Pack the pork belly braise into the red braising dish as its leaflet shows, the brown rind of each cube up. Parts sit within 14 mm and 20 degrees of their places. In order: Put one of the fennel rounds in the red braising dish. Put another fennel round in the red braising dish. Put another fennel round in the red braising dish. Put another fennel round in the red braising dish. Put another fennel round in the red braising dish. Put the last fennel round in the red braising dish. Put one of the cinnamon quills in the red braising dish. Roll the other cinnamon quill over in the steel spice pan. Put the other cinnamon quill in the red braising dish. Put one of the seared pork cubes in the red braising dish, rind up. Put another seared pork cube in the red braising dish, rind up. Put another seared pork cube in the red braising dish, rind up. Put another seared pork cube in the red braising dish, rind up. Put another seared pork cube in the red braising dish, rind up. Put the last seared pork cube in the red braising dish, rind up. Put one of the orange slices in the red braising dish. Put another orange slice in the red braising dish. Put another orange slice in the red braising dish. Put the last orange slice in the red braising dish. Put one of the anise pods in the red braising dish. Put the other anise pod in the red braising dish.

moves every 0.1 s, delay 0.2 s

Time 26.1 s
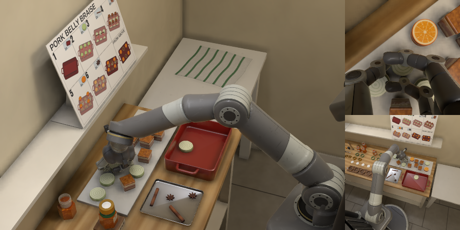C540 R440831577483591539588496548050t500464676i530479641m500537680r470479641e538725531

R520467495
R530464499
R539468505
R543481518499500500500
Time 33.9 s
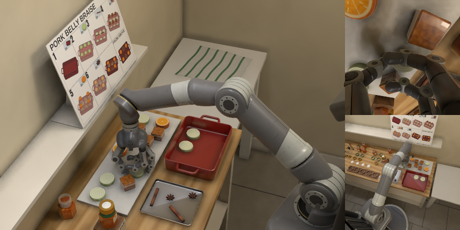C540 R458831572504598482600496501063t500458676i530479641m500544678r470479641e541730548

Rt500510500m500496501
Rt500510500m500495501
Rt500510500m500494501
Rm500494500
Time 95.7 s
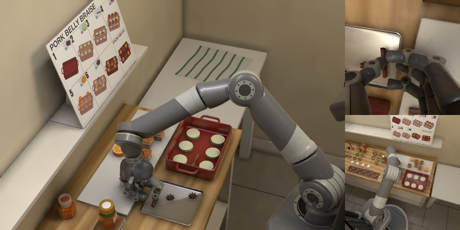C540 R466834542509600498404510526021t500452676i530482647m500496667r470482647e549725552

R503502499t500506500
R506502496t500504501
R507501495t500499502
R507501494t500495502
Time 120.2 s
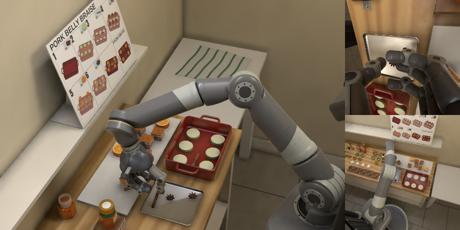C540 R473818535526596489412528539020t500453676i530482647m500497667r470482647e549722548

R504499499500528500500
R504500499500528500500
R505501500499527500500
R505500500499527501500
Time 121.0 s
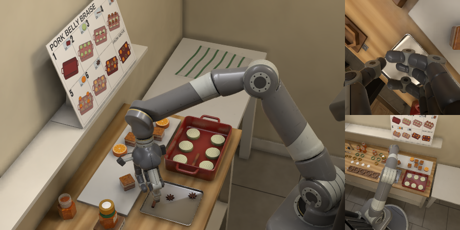C540 R476818534509596473471528591020t500453676i530482647m500497667r470482647e561713549

R505500499500527500500
R504501498500527500500
R504501498500528500500
R504500499500528500500
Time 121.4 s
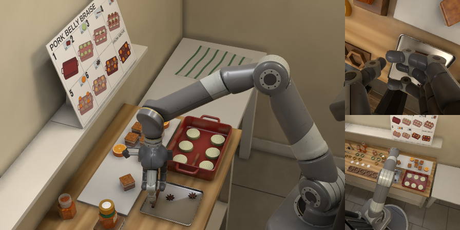C540 R477819534497596472512528595020t500453676i530482647m500497667r470482647e567708546

R504500498500527501500
R504501498500527501500
R504501498501528500500
R504501498501528500500
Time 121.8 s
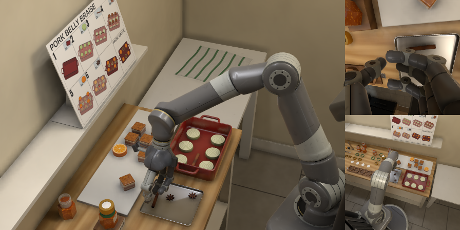C540 R479819533486596475550528582020t500453676i530482647m500497667r470482647e573702539

R504501497500527500500
R504501498500527500500
R503501498500528500500
R503502497500528500500
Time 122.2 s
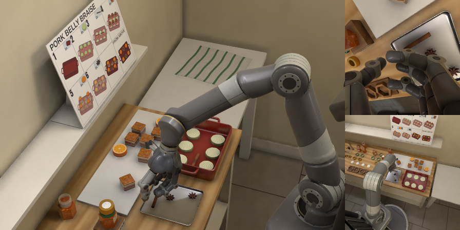C540 R480820532477596484579528554020t500453676i530482647m500497667r470482647e577698530

R504502498501528500500
R504502498501526500500
R503501497500520500500
R502501499500515499500
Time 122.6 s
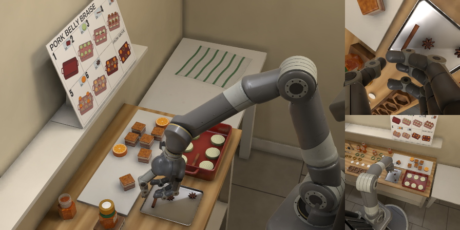C540 R482820531472596495595528516020t500453676i530482647m500497667r470482647e579695522

R502501499500513499500
R501502499501511500500
R501502499501509500500
R501501499500507500500
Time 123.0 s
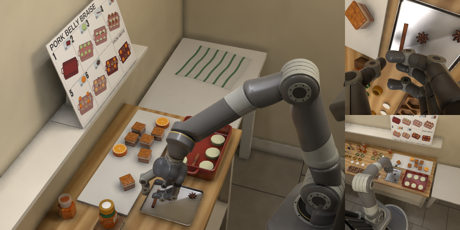C540 R483821531472596502596528490020t500453676i530482647m500497667r470482647e579694518

R501500499500506500500
R502500500500506500500
R501500499
hold
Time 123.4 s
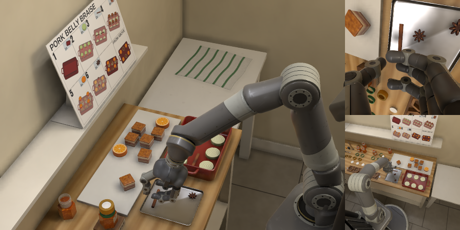C540 R483822530472596506594528479020t500453676i530482647m500497667r470482647e578694512

hold
R500500501
hold
R500505503e495502494
R500515507501500500500e488504493
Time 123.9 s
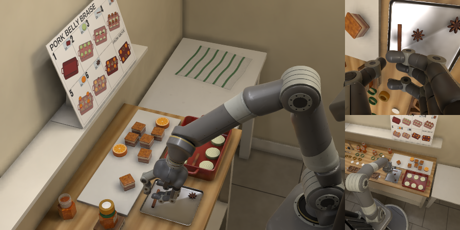C540 R483822530473596507593528476020t500453676i530482647m500497667r470482647e578694509

R500524508501499500500e482507495
R500529510e478509496
R500527507e479509495
R500520503e484507495
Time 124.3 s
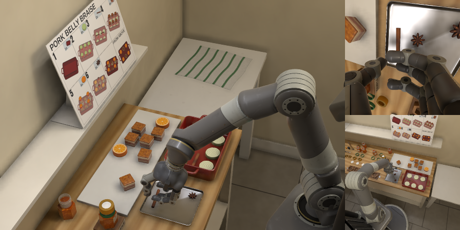C540 R483828533473596507593528477020t500453676i530482647m500497667r470482647e573696507

R500512501e491504496
hold
hold
hold
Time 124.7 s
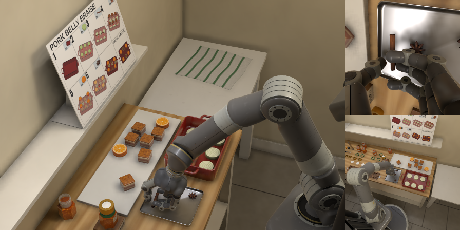C540 R483837535473596507593528477020t500453676i530482647m500497667r470482647e566699505

hold
Rt500508500
hold
Rt500508500
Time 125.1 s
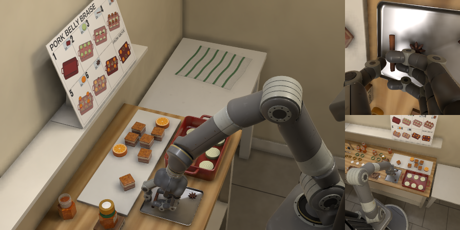C540 R483837535473596507593528477020t500453676i530482647m500497667r470482647e566699505

Rt500508500
Rt500508500
Rt500508500
Rt500508500
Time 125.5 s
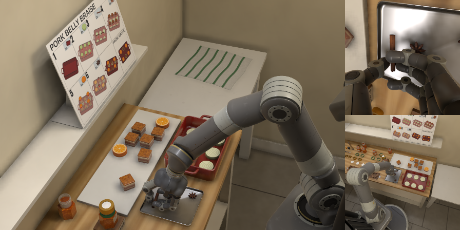C540 R483837535473596507593528477011t500462676i530482647m500497667r470482647e566699505

hold
Rt500508499m500499500
Rt500509499m500497500
R501501500t500510498
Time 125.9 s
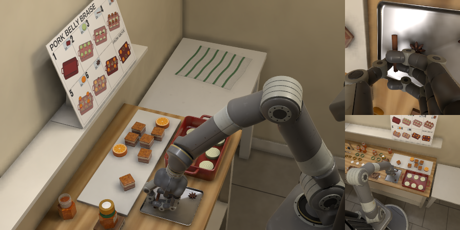C540 R483837535473596507593528477006t500468676i530482647m500497667r470482647e566699505

Rt500510498
R501501500t500510497m500495498
R501495500t500510497m500494496
R500487500e507497492
